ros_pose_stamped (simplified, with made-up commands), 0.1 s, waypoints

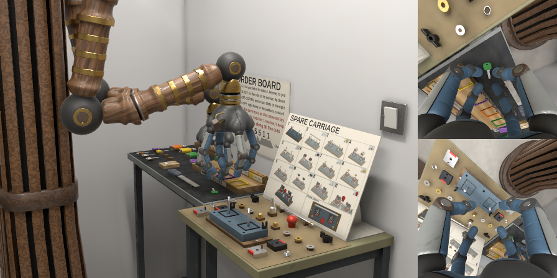R 374 -305 184, 0 0 -100, 10 100 0, 78, tips 0 -49 179, 49 0 179, 0 48 179, -48 0 179. L 487 -13 71, 0 1 -100, -97 -25 0, 39, tips 0 29 179, 29 0 179, 0 -29 179, -29 0 179. Base. Camera -354 -1538 598, 46 86 -23, 88 -47 0
right_pose: {position: {x: 0.3738, y: -0.3046, z: 0.1841}, orientation: {x: 0.049, y: 0.999, z: 0.001, w: 0.000}}
right_gripper: {position: 0.0776}
right_thumb: {thumb_x: 0.0000, thumb_y: -0.0489, thumb_z: 0.1792}
right_index: {index_x: 0.0491, index_y: 0.0002, index_z: 0.1791}
right_middle: {middle_x: 0.0004, middle_y: 0.0483, middle_z: 0.1792}
right_ring: {ring_x: -0.0483, ring_y: -0.0001, ring_z: 0.1790}
left_pose: {position: {x: 0.4865, y: -0.0132, z: 0.0709}, orientation: {x: -0.791, y: 0.612, z: 0.003, w: 0.001}}
left_gripper: {position: 0.0386}
left_thumb: {thumb_x: 0.0000, thumb_y: 0.0291, thumb_z: 0.1786}
left_index: {index_x: 0.0290, index_y: 0.0000, index_z: 0.1789}
left_middle: {middle_x: 0.0000, middle_y: -0.0291, middle_z: 0.1791}
left_ring: {ring_x: -0.0287, ring_y: 0.0000, ring_z: 0.1789}
base: {forward: 0.0000, left: 0.0000, turn_left: 0.000}

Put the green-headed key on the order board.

right_pose: {position: {x: 0.3735, y: -0.3039, z: 0.1846}, orientation: {x: 0.049, y: 0.999, z: 0.000, w: 0.000}}
right_gripper: {position: 0.0777}
right_thumb: {thumb_x: 0.0000, thumb_y: -0.0488, thumb_z: 0.1791}
right_index: {index_x: 0.0490, index_y: 0.0002, index_z: 0.1792}
right_middle: {middle_x: 0.0004, middle_y: 0.0486, middle_z: 0.1793}
right_ring: {ring_x: -0.0483, ring_y: 0.0000, ring_z: 0.1792}
left_pose: {position: {x: 0.4814, y: -0.0191, z: 0.0695}, orientation: {x: -0.835, y: 0.551, z: 0.000, w: -0.002}}
left_gripper: {position: 0.0382}
left_thumb: {thumb_x: 0.0000, thumb_y: 0.0292, thumb_z: 0.1786}
left_index: {index_x: 0.0291, index_y: 0.0000, index_z: 0.1789}
left_middle: {middle_x: 0.0000, middle_y: -0.0292, middle_z: 0.1791}
left_ring: {ring_x: -0.0288, ring_y: 0.0000, ring_z: 0.1788}
base: {forward: 0.0000, left: -0.0004, turn_left: 0.000}
